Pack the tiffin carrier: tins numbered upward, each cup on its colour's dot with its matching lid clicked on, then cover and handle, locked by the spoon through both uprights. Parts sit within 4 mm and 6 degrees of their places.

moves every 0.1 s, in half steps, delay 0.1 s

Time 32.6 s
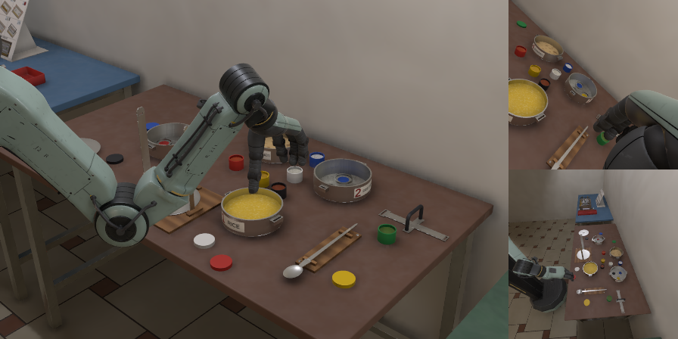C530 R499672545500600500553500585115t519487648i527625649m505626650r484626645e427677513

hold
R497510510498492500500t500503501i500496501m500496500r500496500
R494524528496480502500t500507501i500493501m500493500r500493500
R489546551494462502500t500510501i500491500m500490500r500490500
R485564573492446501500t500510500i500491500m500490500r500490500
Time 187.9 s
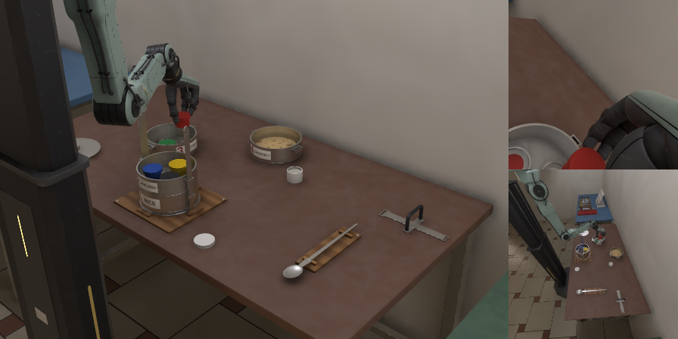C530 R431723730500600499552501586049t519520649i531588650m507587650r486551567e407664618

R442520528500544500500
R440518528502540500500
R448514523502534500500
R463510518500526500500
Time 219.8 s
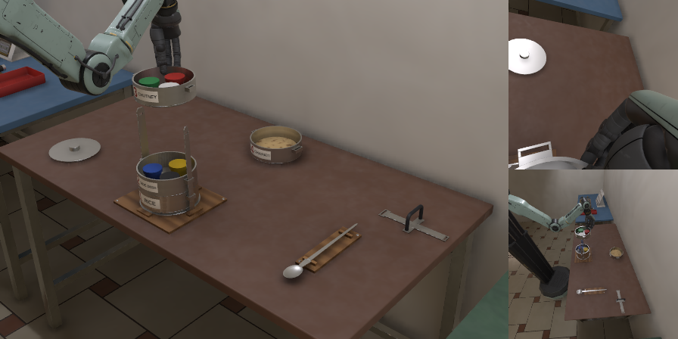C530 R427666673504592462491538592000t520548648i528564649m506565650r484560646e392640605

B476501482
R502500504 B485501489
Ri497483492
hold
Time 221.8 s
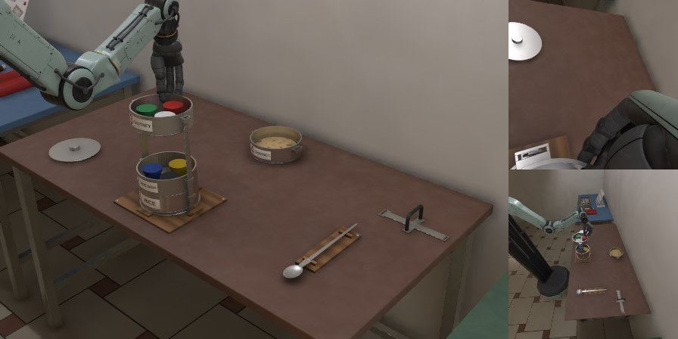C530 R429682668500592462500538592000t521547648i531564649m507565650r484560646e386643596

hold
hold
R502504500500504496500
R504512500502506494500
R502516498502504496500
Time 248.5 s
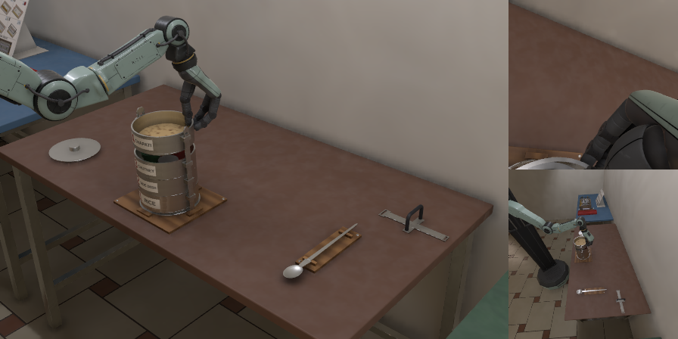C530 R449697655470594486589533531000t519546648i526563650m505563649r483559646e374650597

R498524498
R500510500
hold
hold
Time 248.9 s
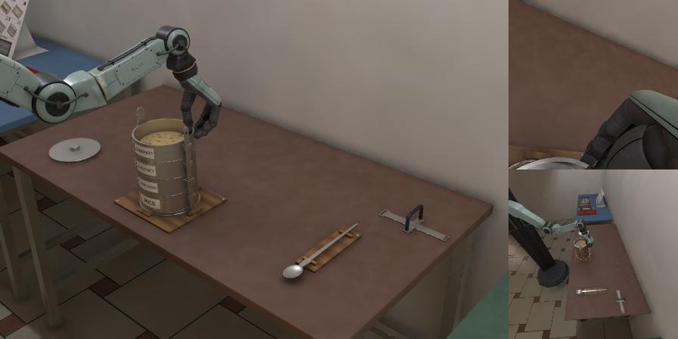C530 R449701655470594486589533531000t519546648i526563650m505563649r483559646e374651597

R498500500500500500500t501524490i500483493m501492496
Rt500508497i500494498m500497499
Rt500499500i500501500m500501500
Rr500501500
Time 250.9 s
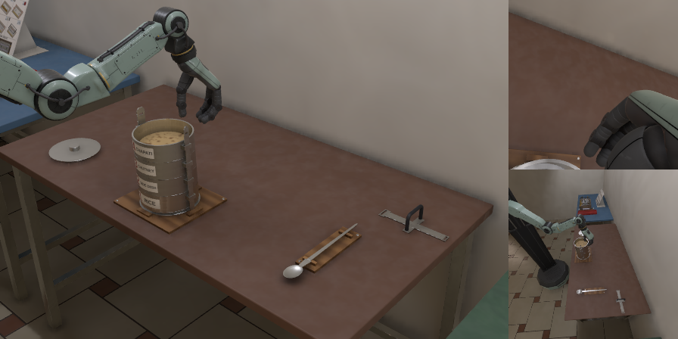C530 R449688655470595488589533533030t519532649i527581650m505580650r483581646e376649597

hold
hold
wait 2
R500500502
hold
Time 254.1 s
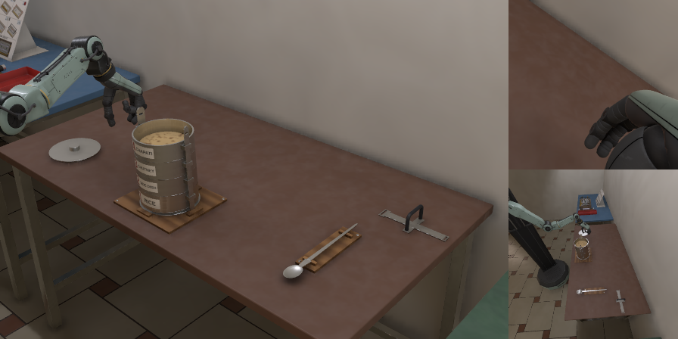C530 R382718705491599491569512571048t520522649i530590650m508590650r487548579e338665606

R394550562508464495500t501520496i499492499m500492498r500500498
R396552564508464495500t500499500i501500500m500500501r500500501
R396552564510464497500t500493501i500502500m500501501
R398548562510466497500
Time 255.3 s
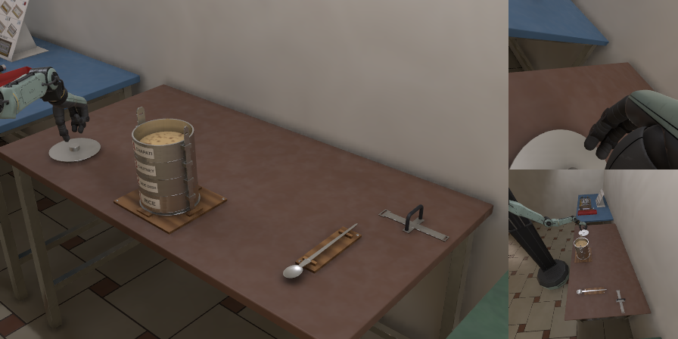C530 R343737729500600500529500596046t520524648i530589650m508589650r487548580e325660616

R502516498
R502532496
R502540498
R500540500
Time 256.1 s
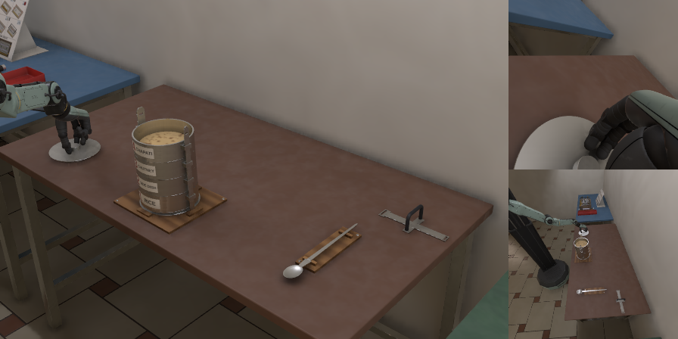C530 R343748729500600500530500596047t520523648i530589650m508589650r487548580e326655621

hold
Rt500502500i500499500m500498500
Rt500505500i500496500m500495500
hold
Ri500496500m500495500
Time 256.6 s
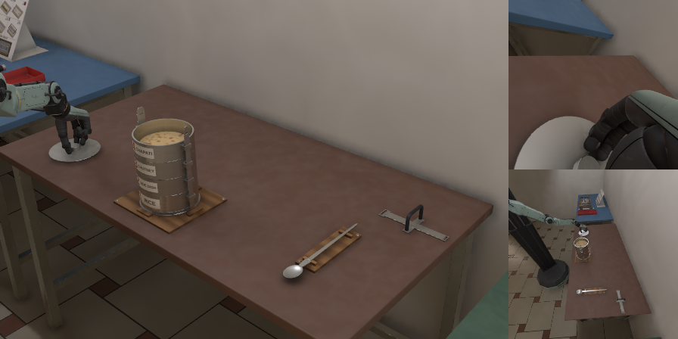C530 R343748729500600500530500596042t519524648i530586650m508585650r487548580e326655621

Rt500505500i500496500m500495500
Rm500495500
Rt500505500i500496500m500495500
Rt500505500i500497500m500495500
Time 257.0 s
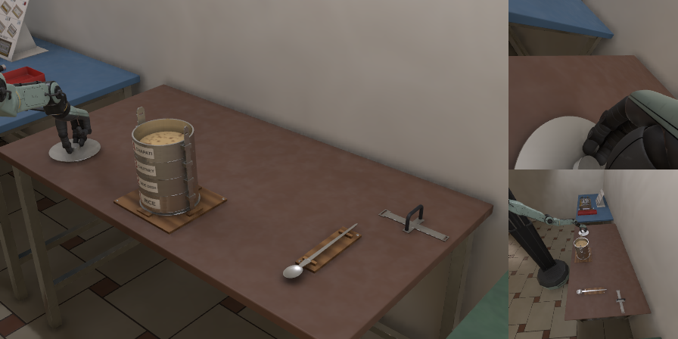C530 R343748729500600500530500596033t519527649i530580650m508578650r487548580e326655621

Rt500505500i500496500m500495500
Rt500506500i500496501m500500499
Rt500506500m500501500
Rt500501500i500495500
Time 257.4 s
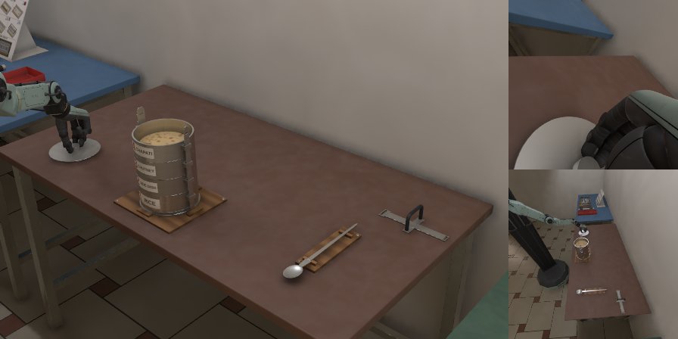C530 R343748729500600500530500596029t519530649i530577651m508578650r487548580e326655621

Rt500504499i500498499m500497499
Rt501509498i500496498m500496498r500500498
Rt501513497i499495498m500495498r500500496
hold
Rr500500496
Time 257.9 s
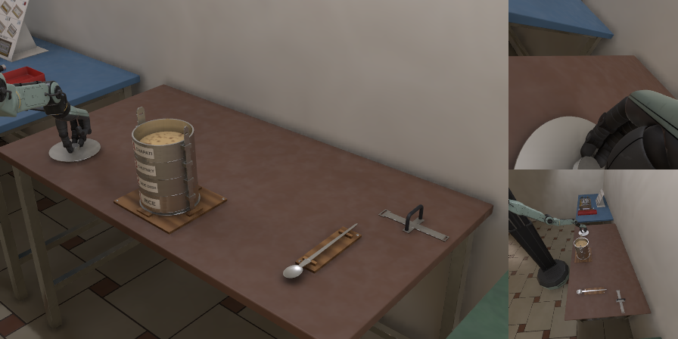C530 R343748729500600500530500596027t519531649i530576650m508577649r487548576e326655621

Rr500500497
Rr500500497
Rr500501497
hold
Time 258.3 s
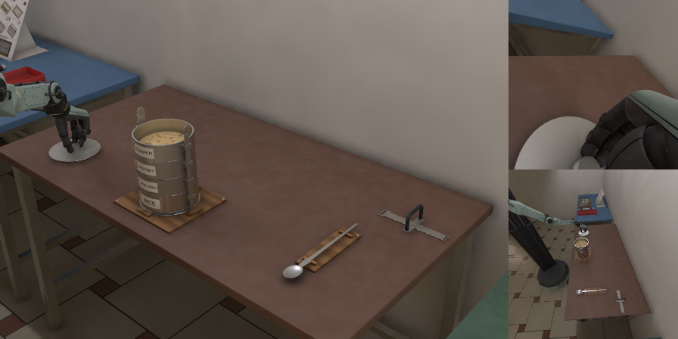C530 R343748729500600500530500596027t519531649i530576650m508577649r487549572e326655621

R500502498r500501497
R500490498
R500474498r500501497
R500458500
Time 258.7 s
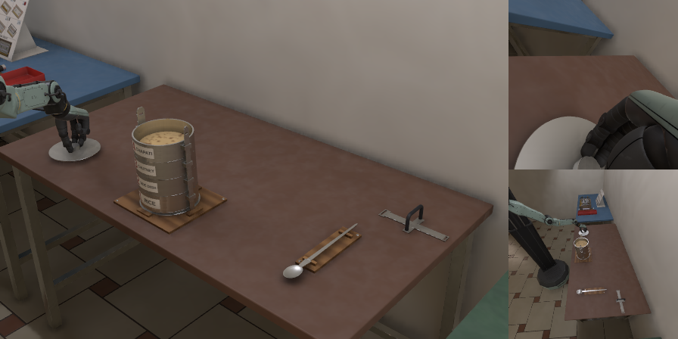C530 R343744729500600500530500596027t519531649i530576650m508577650r487550568e325658619

R500454498
R500458500r500501499
R500468500
R500480502
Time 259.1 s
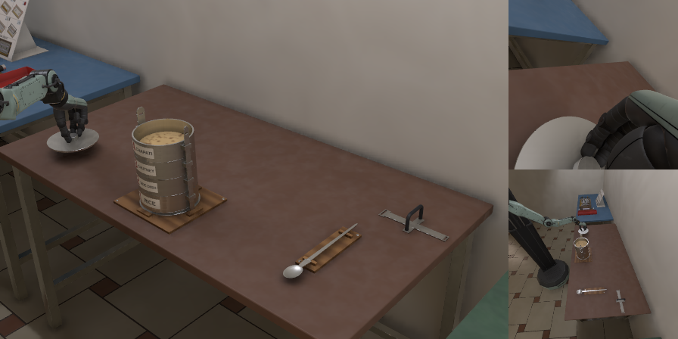C530 R343736729500600500530499596027t519531649i530576650m508577650r487551567e325661615

R500494500
hold
hold
R511484489
R524470475500502500500
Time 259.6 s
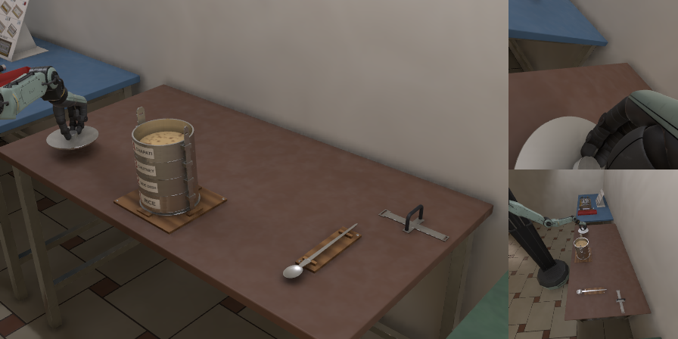C530 R345734727500600500530500595027t519531649i530576650m508577650r487551567e325662614

R536454462500504502500
R545442453500506502500
R554432445500506500500
R560422438498506500500
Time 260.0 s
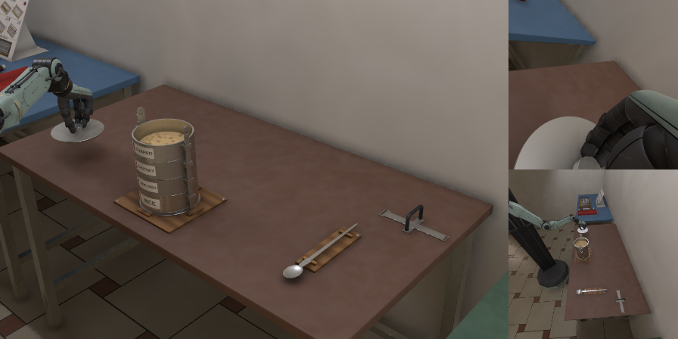C530 R353722718500600501533499594027t519531649i530576650m508577650r487551567e327669604

R564416432498508500500
R569414428498508500500
R571412428498508500500
R571410428498508500500
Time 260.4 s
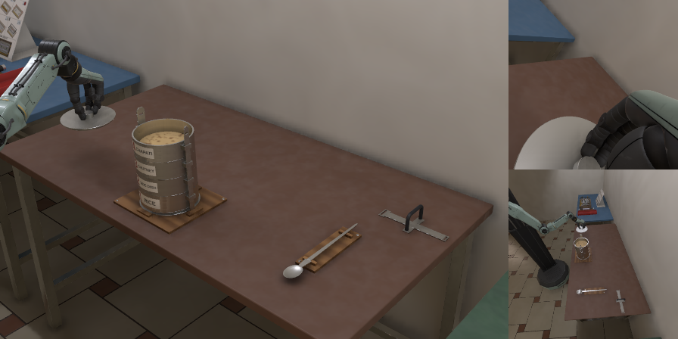C530 R370701700500600502539498592027t519531649i530576650m508577650r487551567e331673595

R571410428496508500500
R571412428496508502500
R573412428498508502500
R577416427498510500500
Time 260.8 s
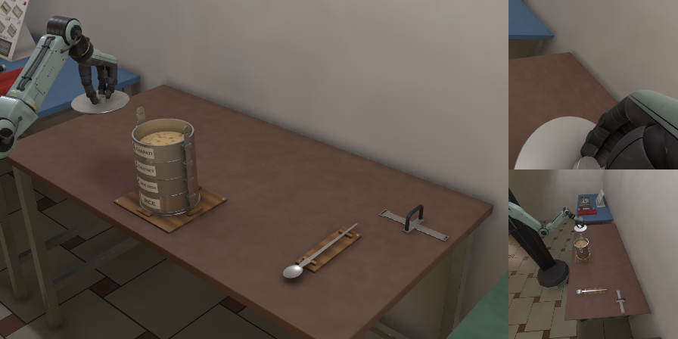C530 R383684686500600501544499590027t519531649i530576650m508577650r487551567e338672593

R581428423
R589448417498500500500
R599468416498494500500
R604488414498490500500
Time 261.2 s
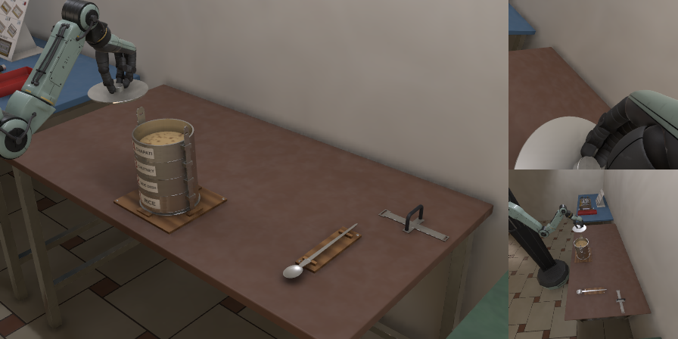C530 R406672666500600501544499590027t519531649i530576650m508577650r487551567e349670589

R603504416498486500500
R599516420498482500500
R586520433498482500500
R563520452500486500500
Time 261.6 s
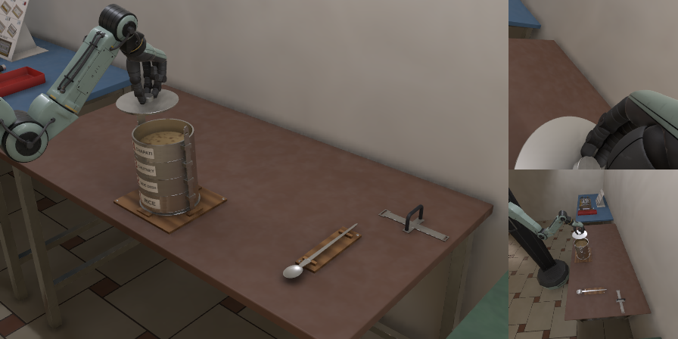C530 R424675651500600500533500594027t519531649i530576650m508577650r487551567e361668582

R538514470500492500500
R515506487
hold
hold
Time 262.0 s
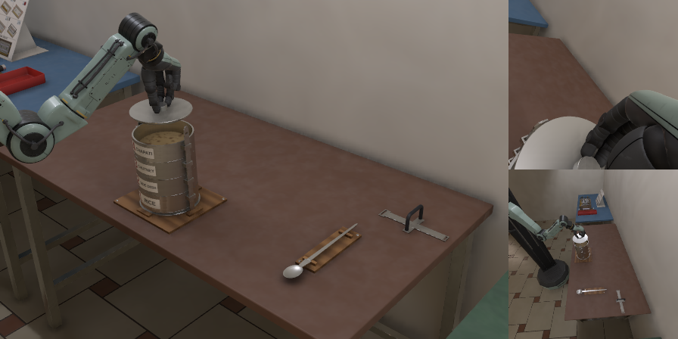C530 R429677647500600500529500596027t519531649i530576650m508577650r487551567e364667580

hold
R500524502
R498550504
R498562502
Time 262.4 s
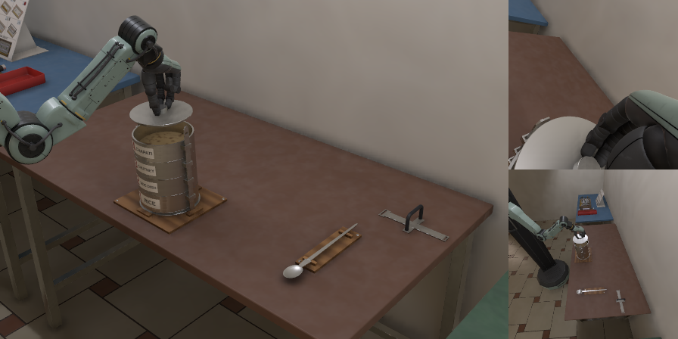C530 R429683648499600500530500595027t519531649i530576650m508577650r487551567e361668579

R500558500
R498544500
R500526500
R500512500
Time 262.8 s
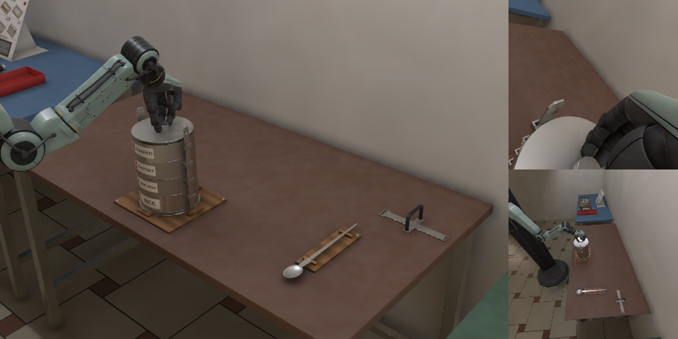C530 R429693648500600500530500595026t519531649i530576650m508577649r487551567e358671577

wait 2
Rt501508498i500496499m500497499
Rt500503500i500499500m500499500
Rt500499500i500501500m500501500
R498500498500498500500
Rt500499500i500501500m500501500
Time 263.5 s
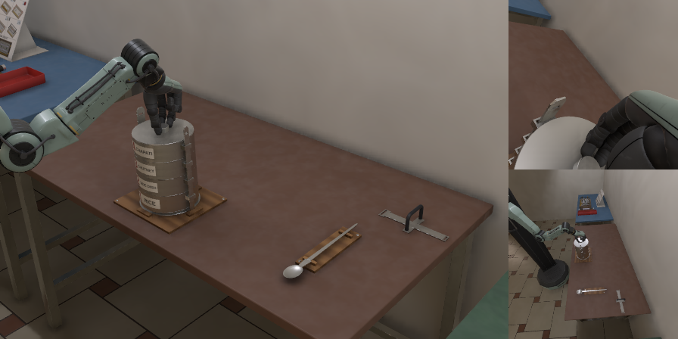C530 R429693648500600500529500596030t519529649i531578650m508578650r487551567e358671577

R500500500i500501500m500501500
Rt500497500i500503500m500503500
Rt500493500i500508500m500508500r500499504
Rt500493500r500499506
Rt500497500i500505500r500499506
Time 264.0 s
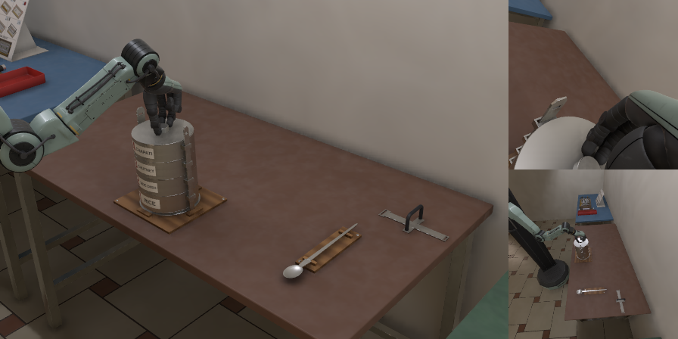C530 R429693648500600500529500596040t519525649i531584650m508584650r487551570e358671577

Rr500499506
Rt500502500r500499506
R500496500t500501500i500502500m500502500r500499505
R500478500
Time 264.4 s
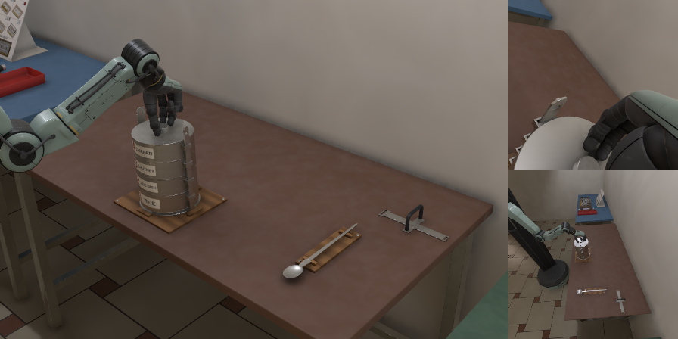C530 R429693648500600500529500596044t519524649i531587650m508587650r487549578e358671577

R500458500
R500450500
R500452500
R500472500
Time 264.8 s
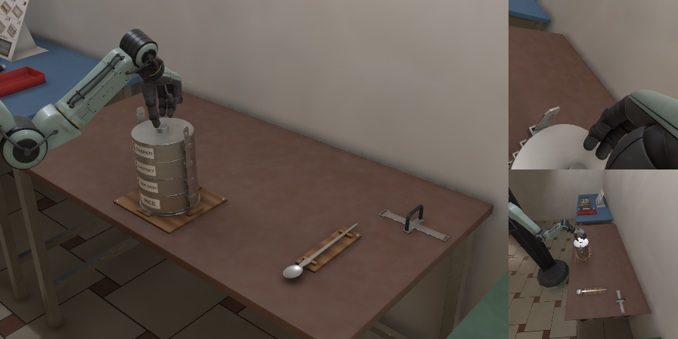C530 R429684648500600500529500596045t519524649i531588650m508588650r487549579e361668579

R500492500
hold
hold
hold
B503500502
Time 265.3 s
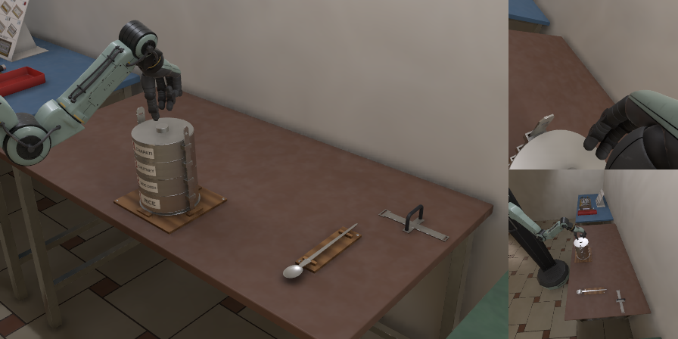C530 R429682648500600500529500596046t519524649i531588650m508588650r487549579e362668579

B510500504
B517500506
R506502498 B524500509
B530500512
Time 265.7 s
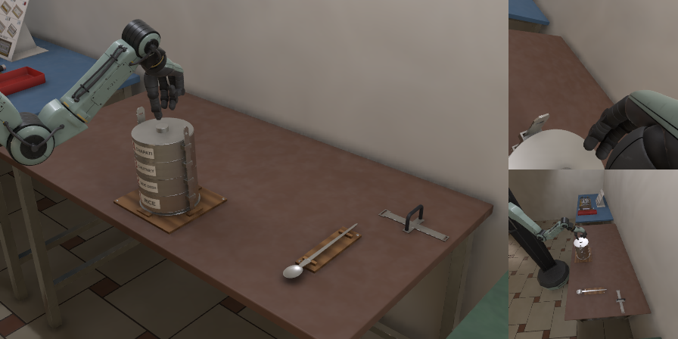C530 R433682649500600500528500596046t519524649i531588650m508588650r487549579e368668579

B536501514
B541501516
B546501515
B551501515
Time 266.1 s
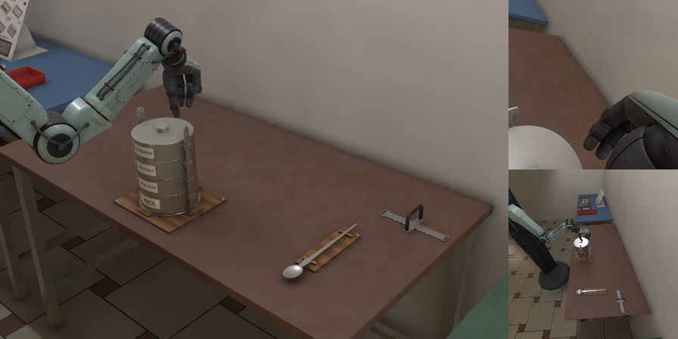C530 R446682653500600500524500597046t519524649i531588650m508588650r487549579e385668581

B555501517
B558501518
B561501519
B563501520
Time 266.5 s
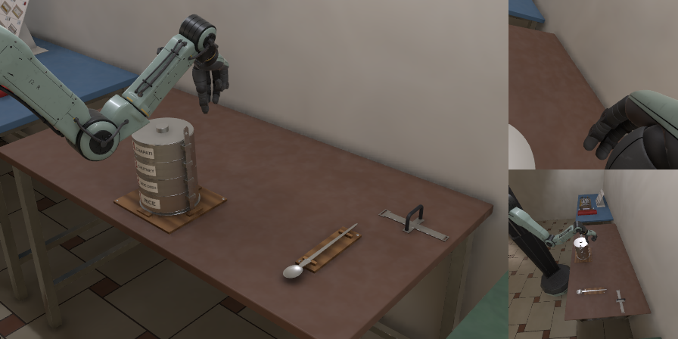C530 R465682659500600500519500598046t519524649i531588650m508588650r487549579e409668584

R500500502 B563501520
B562501520
B562502520
R498500500 B561502520
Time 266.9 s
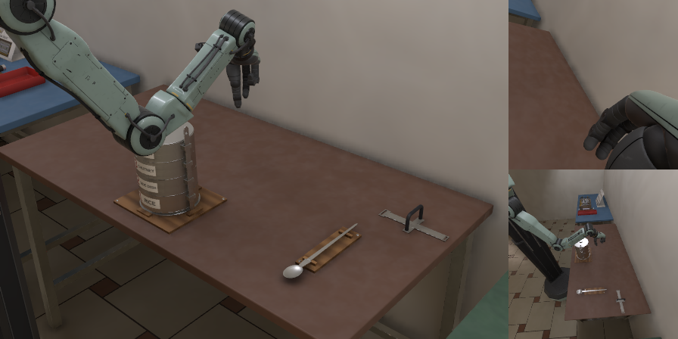C530 R488682670500600500511500599046t519524649i531588650m508588650r487549579e434668590

R500500500 B559501517
B556501515
R500500498 B552501516
B548501515
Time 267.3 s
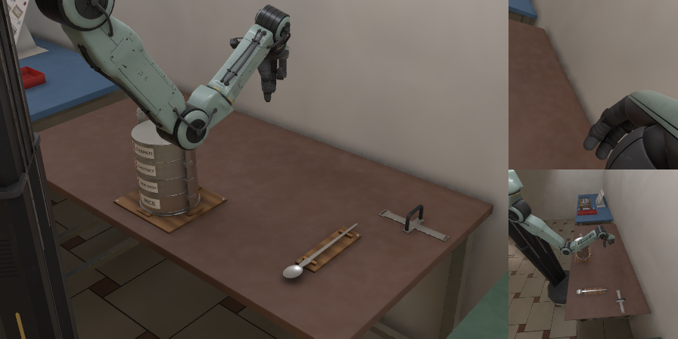C530 R507682678500600500506500600046t519524649i531588650m508588650r487549579e457668596

B543501513
B537501512
B531501509
B525500507
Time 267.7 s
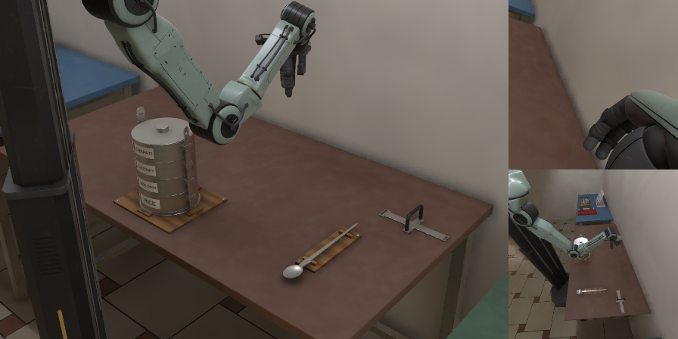C530 R519682685500600500502500600046t519524649i531588650m508588650r487549579e472668600

B519500504
B512500504
B505500502
hold
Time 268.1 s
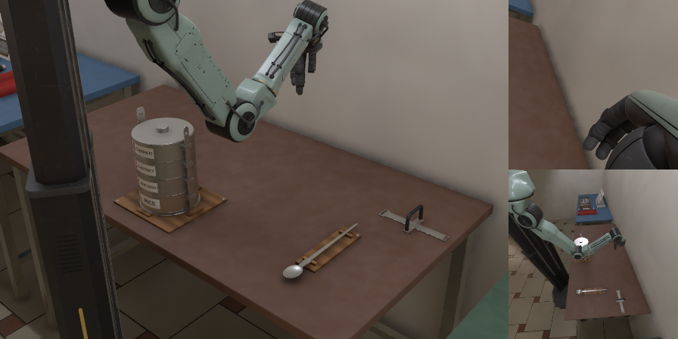C530 R523682687500600500501500600046t519524649i531588650m508588650r487549579e477668602

hold
R511508485500512500500t500504500i500496500m500497500
R528520466500528500500t500506500i500494500m500495500
R546532445500544500500i500494500m500495500
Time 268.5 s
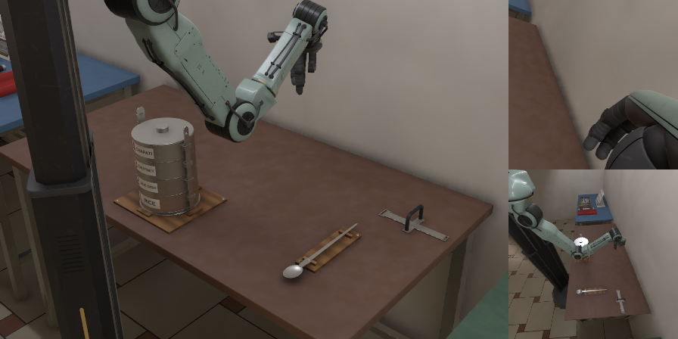C530 R524683685500600500508500600041t519526649i531586650m508587650r487549579e476670599

R557538429500558500500t500501500i500499500m500498500
R563544420500566500500t500504499i500498499m500498499r500500499
R567546418500570498500t500501500i500498500m500498500r500499500
R573550416498572498500t500501500i500499500m500499500
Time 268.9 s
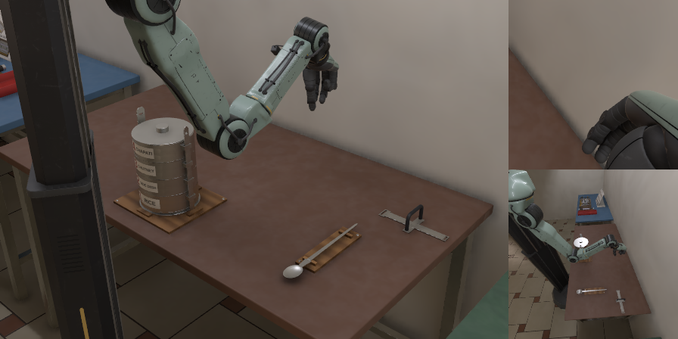C530 R537692669499600501551500586032t519531648i531582650m508583649r487549579e470676588

R577550419498572498500t500504500i500498500m500498500r500500499
R579550421498572498500t500501500i500499500m500499500r500500501
R579552419498572498500r500500501
R579552421498570498500i500501500r500500501
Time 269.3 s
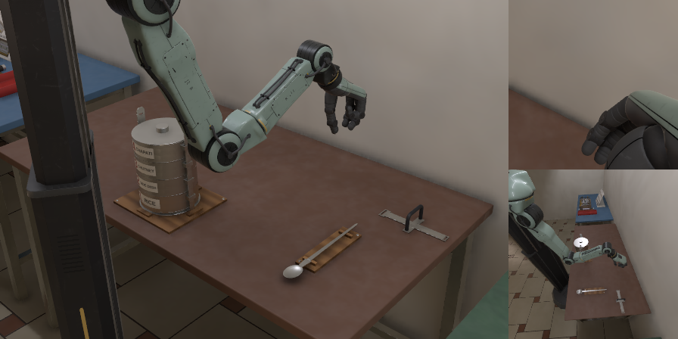C530 R557705649499600501592501540029t519532649i531580650m508581650r487548580e468678583

R579552421498572498500
R581552421498572498500
R581552421498570498500
R579550423498570498500
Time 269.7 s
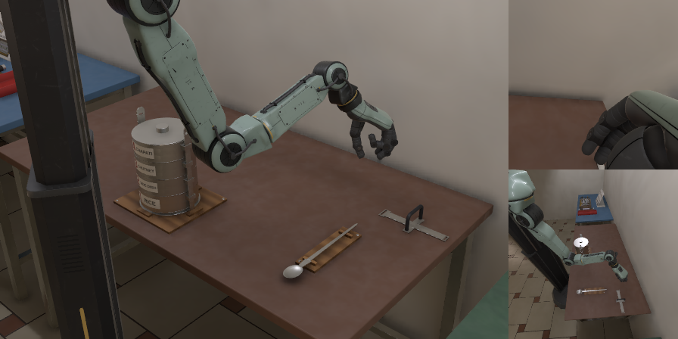C530 R574716631499600501599501487030t519532649i531581650m508581650r487548580e474676584

R577548425498568498500
R570544430498564498500
R564540438498558498500
R549530455498542498500
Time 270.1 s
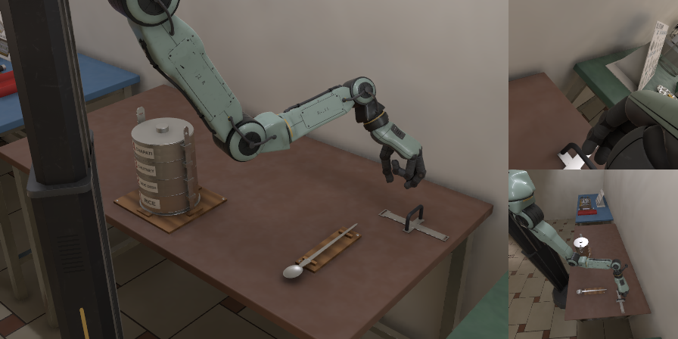C530 R590727615499600501582501442030t519532649i531581650m508581650r487548580e487669587

R530518470498526498500
R515508485498514500500
hold
hold
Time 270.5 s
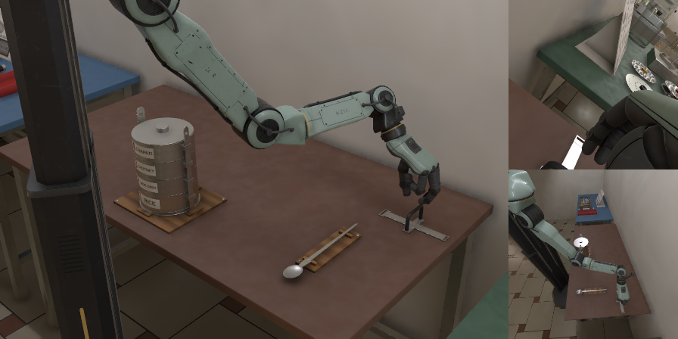C530 R594729611500600500573501432030t519532649i531581650m508581650r487548580e493665589

hold
hold
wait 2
R502500500
hold
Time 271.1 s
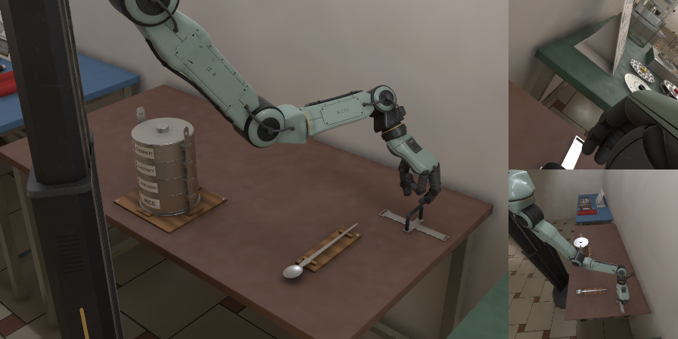C530 R594729611500600500574500432030t519532649i531581650m508581650r487548580e493665589

hold
hold
R500516500
R502532500
R502540500
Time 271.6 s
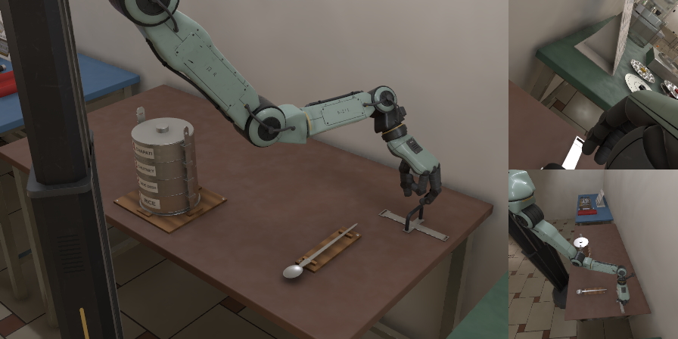C530 R594732611499600500574500432030t519532649i531581650m508581650r487548580e494664589

R502538500500500498500
R500532500
R498524500
R498512500
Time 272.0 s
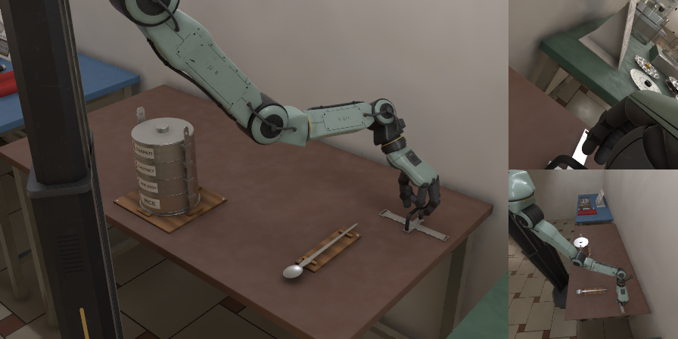C530 R595740611500600500574500432030t519532649i531581650m508581650r487548580e495663590

hold
hold
Rt500502500i500499500m500499500
Rt500505500i500495500m500495500
hold
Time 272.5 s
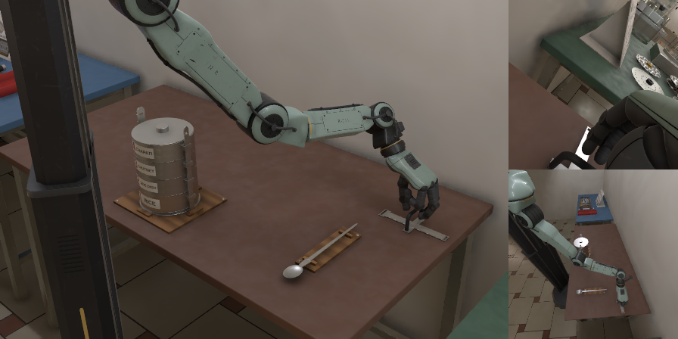C530 R595740611500600500574500432026t519534649i531579650m508579650r487548580e495663590

Rt500504500i500495500m500495500
Rt500504500i500495500m500495500
Rt500504500i500495500m500495500
Rt500504500i500495500m500495500
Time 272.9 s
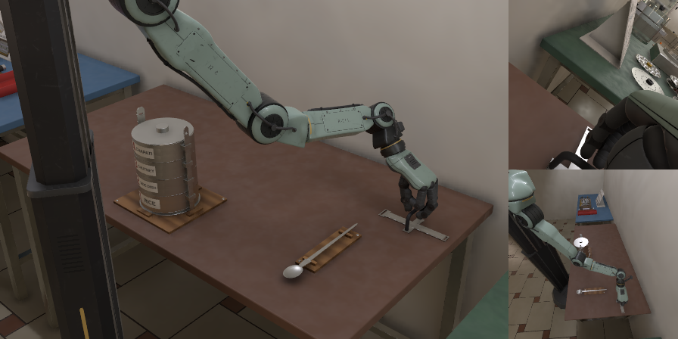C530 R595740611500600500574500432016t520539649i531573650m508573650r487548580e495663590

Rt500504500i500495500m500495500
Rt500504500i500495500m500495500
Rt500504500i500494500m500498500
Rt500503499i499499499m500499499
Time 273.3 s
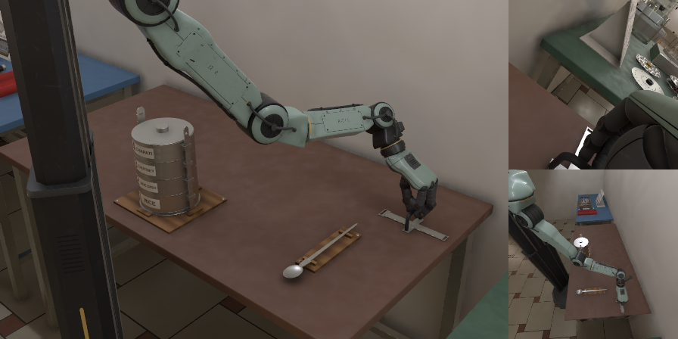C530 R595740611500600500574500432007t520542649i531568650m508568650r487548580e495663590

Rt501508497i499497498m499497498r500501497
Rt501513495i499495497m499495497r500500496
Ri499494498m499494497
Rr500500497
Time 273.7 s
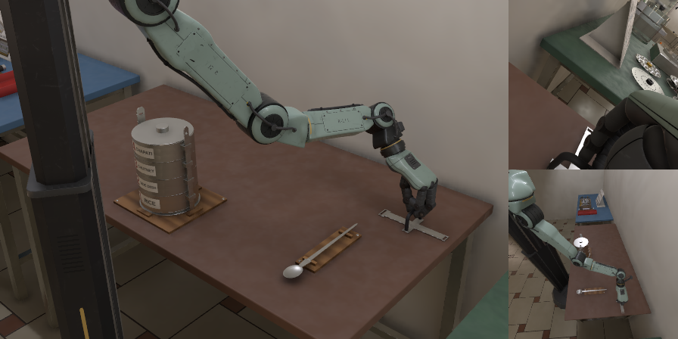C530 R595740611500600500574500432006t520543648i531568650m508568649r487549577e495663590

Rm500494498r500500497
Rr500500497
Ri499494498r500501497
Rr500501497
